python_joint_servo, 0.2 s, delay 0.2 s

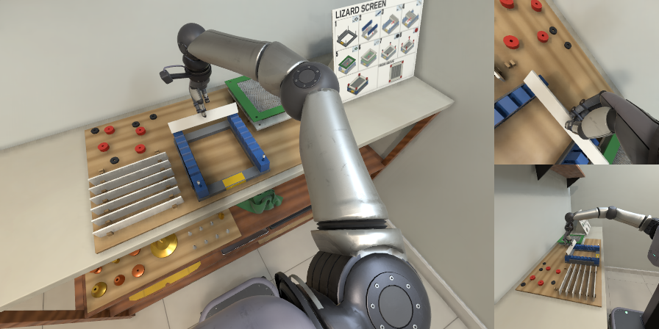R joints 109 24 62 55 -68 -77 26, 604 -132 982, -48 1 -88, 88 0 -48, 0, tips 13 34 104, 19 46 105, 5 46 105, -8 36 47. Torso joints 754. Base. Head -27 56. Camera 116 -34 1415, 50 -25 -83, -45 -89 0
arm.servo_j([1.899, 0.415, 1.090, 0.960, -1.191, -1.338, 0.462])
arm.gripper.move(0.000)
arm.move_thumb(0.013, 0.034, 0.104)
arm.move_index(0.019, 0.046, 0.105)
arm.move_middle(0.005, 0.046, 0.105)
arm.move_ring(-0.008, 0.036, 0.047)
torso.move(0.754)
base.move(0.000, 0.000, 0.000)
head.move(-0.464, 0.970)

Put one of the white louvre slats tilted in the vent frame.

arm.servo_j([1.892, 0.415, 1.079, 0.964, -1.194, -1.327, 0.464])
arm.move_thumb(0.014, 0.047, 0.099)
arm.move_index(0.018, 0.040, 0.102)
arm.move_middle(0.005, 0.040, 0.102)
arm.move_ring(-0.008, 0.035, 0.047)
